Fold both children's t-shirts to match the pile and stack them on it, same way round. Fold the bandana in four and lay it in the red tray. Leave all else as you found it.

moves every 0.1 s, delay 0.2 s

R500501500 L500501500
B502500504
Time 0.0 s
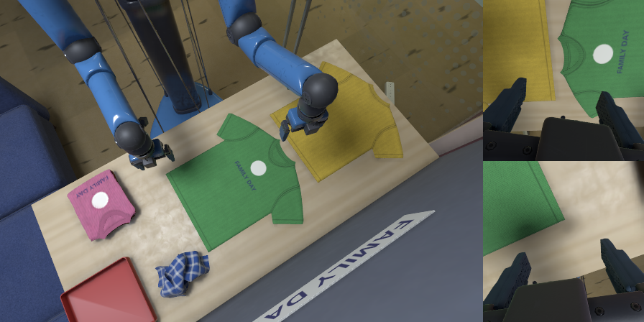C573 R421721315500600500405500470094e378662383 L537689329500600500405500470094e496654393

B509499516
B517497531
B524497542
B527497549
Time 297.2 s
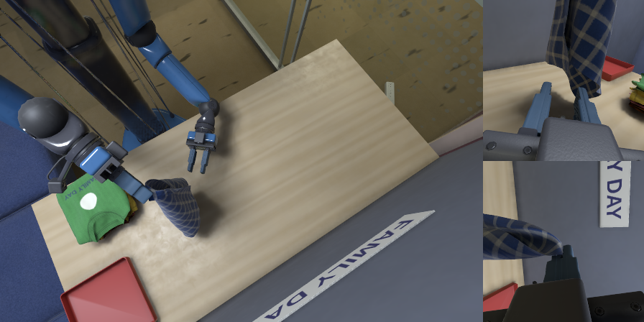C573 R446637271570547446535412469002e359671327 L456715304484504401402507516032e413673409

hold
hold
hold
hold
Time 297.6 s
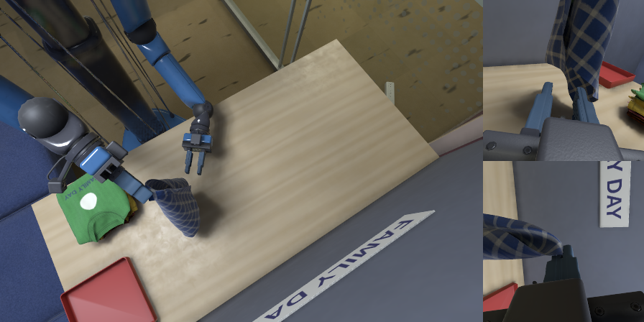C573 R446637271570547446535412469002e359671327 L453716303490500401401499510029e413672411

hold
L499501497
L499501493500499500500
L499501491500497500500
L499500490500497499497
L499500488500497499500
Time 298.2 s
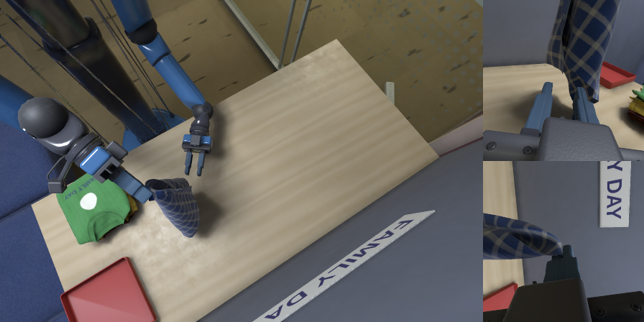C573 R446637271570547446535412469002e359671327 L453716302490500400400500510029e414673411

L499500487500496500500
L500501486500496500500
L501501485500496500500
L501500484500496500500
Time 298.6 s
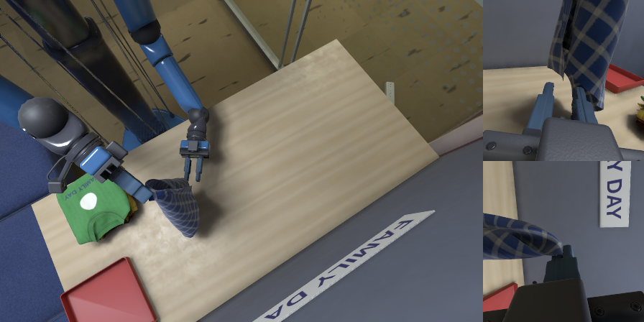C573 R446637271570547446535412469002e359671327 L452716297495500400400500505026e417673411

L502499484500495500500
L503499485500495500500
L502500488500496500497
L502500492500497500500
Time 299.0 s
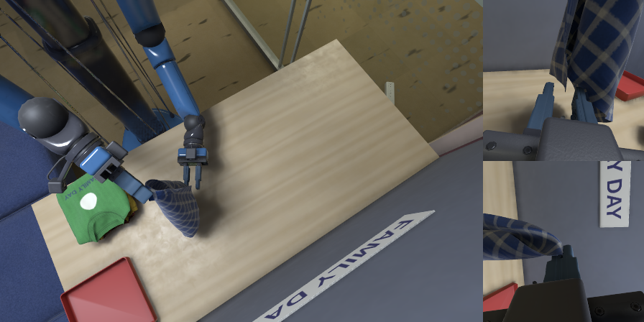C573 R446637271570547446535412469002e359671327 L453715290502500400400500498026e421673409

L502499495
L501498497
L500498498
hold
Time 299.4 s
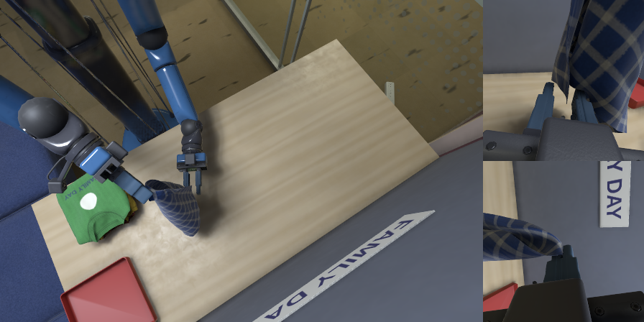C573 R446637271570547446535412469002e359671327 L454715286507500400400500493026e422674407

hold
L500501500500500500493
hold
L500501500500500500492
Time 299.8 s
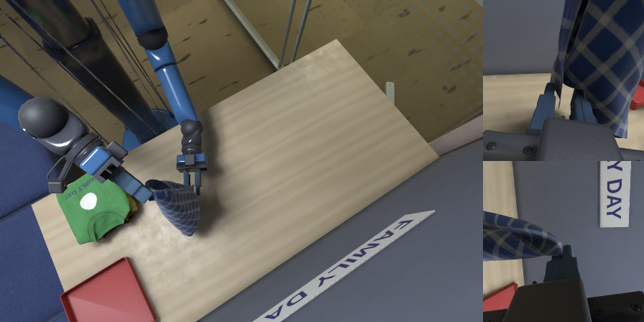C573 R446637271570547446535412469002e359671327 L454714285507500400400500493023e422674407

L500501500500500500492
L500501500500500500495
hold
hold
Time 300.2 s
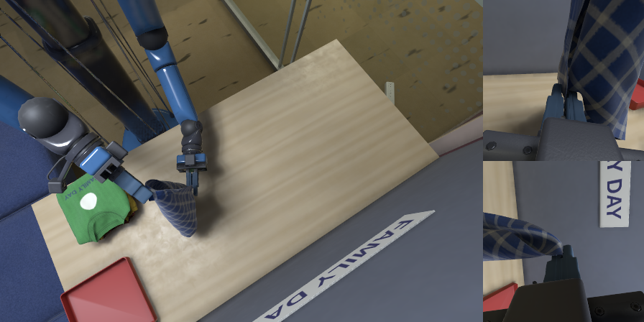C573 R446637271570547446535412469002e359671327 L454714285507500400400500493007e422674407

hold
hold
hold
hold
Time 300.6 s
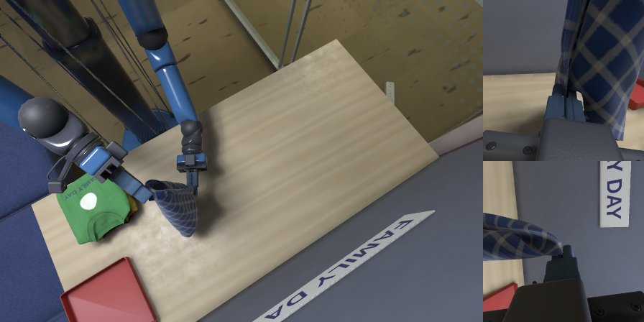C573 R446637271570547446535412469002e359671327 L454714285507500400400500493005e422674406

hold
hold
hold
hold
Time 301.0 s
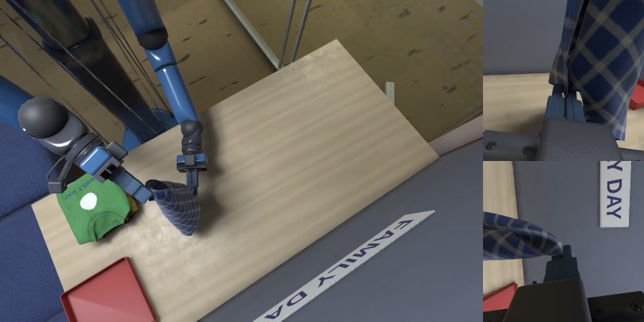C573 R446637271570547446535412469002e359671327 L454714285507500400400500493005e422674406

hold
hold
hold
hold
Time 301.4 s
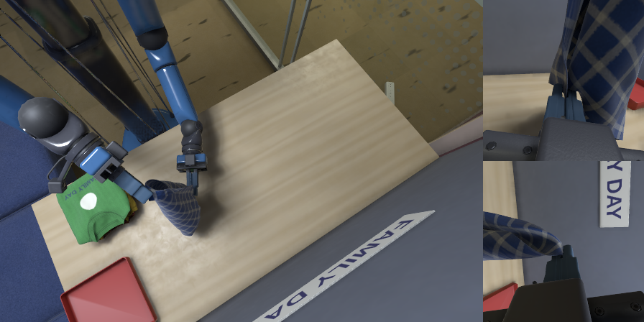C573 R446637271570547446535412469002e359671327 L454714285507500400400500493005e422674406

hold
hold
hold
hold
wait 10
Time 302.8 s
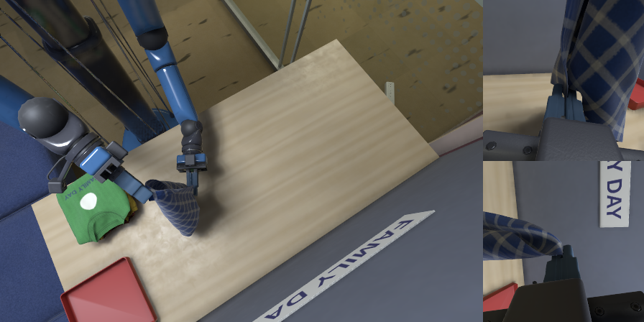C573 R446637271570547446535412469002e359671327 L454714285507500400400500493005e422674406

hold
hold
hold
hold
hold
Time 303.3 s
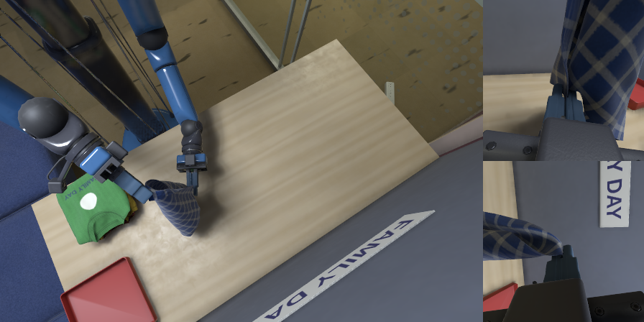C573 R446637271570547446535412469002e359671327 L454714285507500400400500493005e422674406

hold
hold
hold
hold
hold
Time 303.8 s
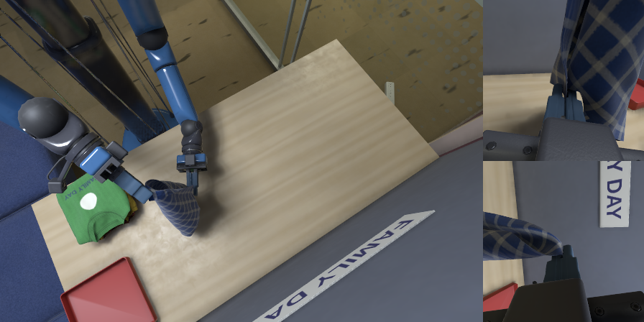C573 R446637271570547446535412469002e359671327 L454714285507500400400500493005e422674406

hold
hold
hold
hold
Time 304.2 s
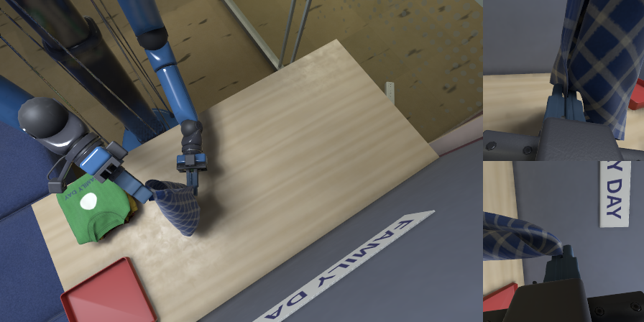C573 R446637271570547446535412469002e359671327 L454714285507500400400500493005e422674406

hold
R500502500500499500500 L504500503501501498500
R500502500499499500500 L507500505502502497500
R500503499498498500500 L509500506502502496500
R500503499 L511500507502502495500
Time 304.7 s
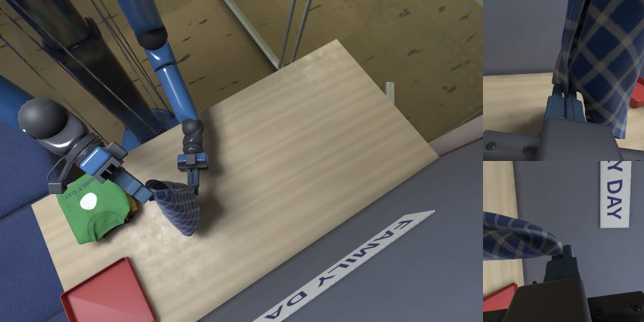C573 R446637271570546446535411469002e359671327 L455714286506501400400502494005e422674407

R500503499499498500500 L512500508503502494500
R500503499498497501500 L512500508503502494500
R500503498498497500500 L512499508503502494500
R500504498498497500500 L513498508504502494500
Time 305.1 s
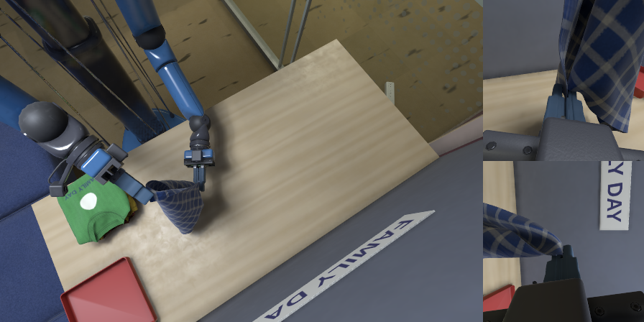C573 R446638270572546447536411472002e357671327 L459714288503504400400509497005e421674407

R500504499498497500500 L515497508504503493500
R500504499498497500500 L515497509504503493500
R501504498497497500500 L515496509504503493500
R501504498497497500500 L515496509504503492500
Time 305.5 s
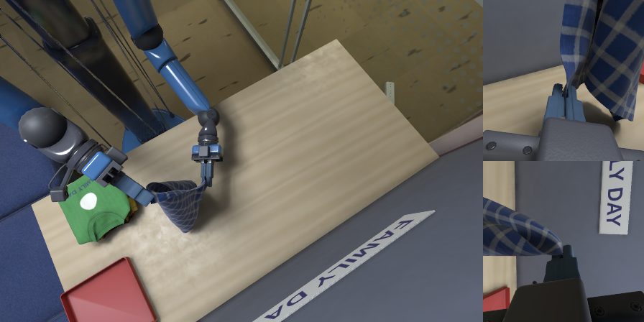C573 R446640270574544449538410477002e355672327 L466713292499510401402520503005e419674406

R500504499498497500500 L516495509505503492500
R500505499498496501500 L516495510505503492500
R500505498497496501500 L517495510505503491500
R500505498497496500500 L517494509505502490500
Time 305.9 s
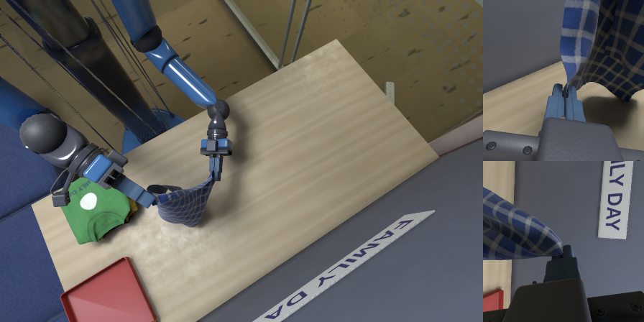C573 R447641269576543451539410482002e353672328 L473710297496517402405531509005e418674404

R500505498497497500500 L518492509506501490500
R500504498497497500500 L519489508506501489500
R500505498497496500500 L520487508506501489500
R500505498497496500500 L521486508506501489500
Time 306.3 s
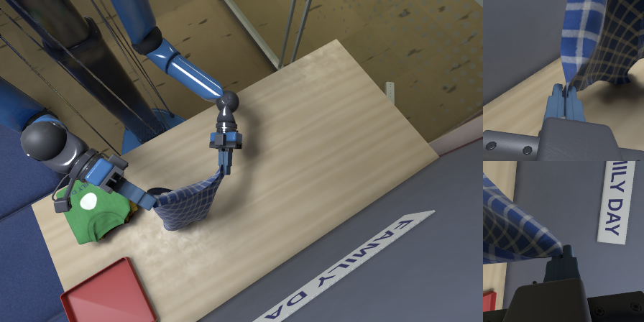C573 R447643268579541454540409488002e351673328 L481707301497526404412544515005e419674402

R500505498497496500500 L521485507506500489500
R500505498497496500500 L520483506506500489500
R500505498498496501500 L519482505506501488500
R500505498498496501500 L518482504506501488500
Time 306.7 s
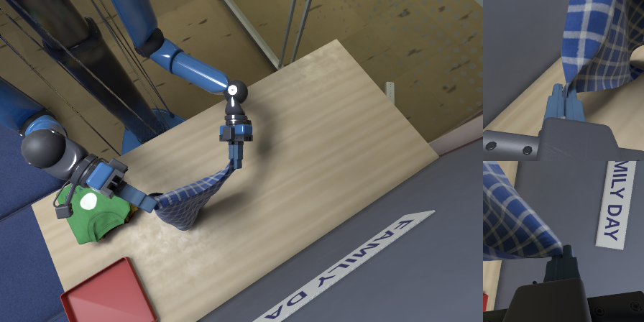C573 R447645267581539457541409495002e349673329 L490700304501535406420557521005e421674400

R501505498497496500500 L517481504506500489500
R501505499497496500500 L516481503506500489500
R500505499497496500500 L514482502506501489500
R499505498497496500500 L512482502506500490500
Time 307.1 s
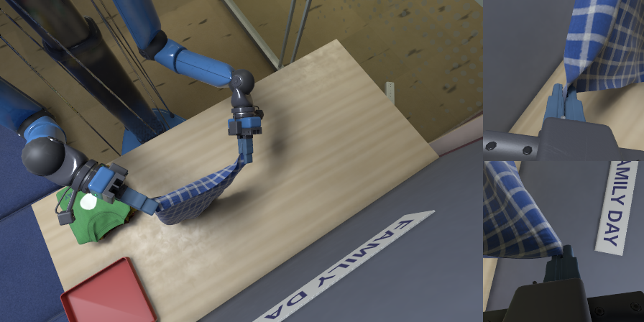C573 R447647266584538461542409501002e348673329 L498692306507543410432568527005e424674398

R500505498497496500500 L511483502506499492500
R500505498497496500500 L510483501506499493500
R500505498497496500500 L510483501505500494500
R500504499498497501500 L509483501505500494500
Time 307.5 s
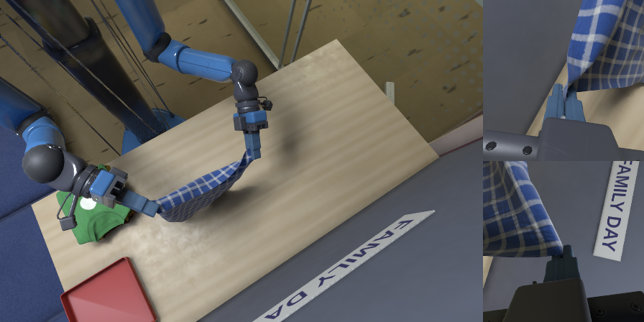C573 R447649265586536464542409508002e347673329 L504684307514550415442574534005e428675396

R501504499498497501500 L509483501505499494500
R501504499497497500500 L508484501505499494500
R500505498497497500500 L507484501505500494500
R499504498498497500500 L506484500504500494500
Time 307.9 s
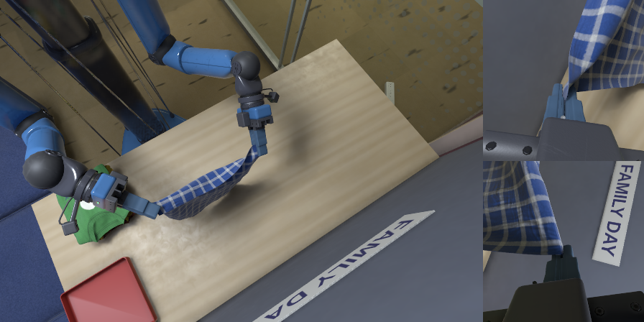C573 R447651265587536467542410513002e347673329 L508676307520555419448576539005e432674393

R500503499498497500500 L506485500504499495500
R500504499498497500500 L505486500504499495500
R500504499498497500500 L505487499504500495500
R500503499498497500500 L504487499504500496500
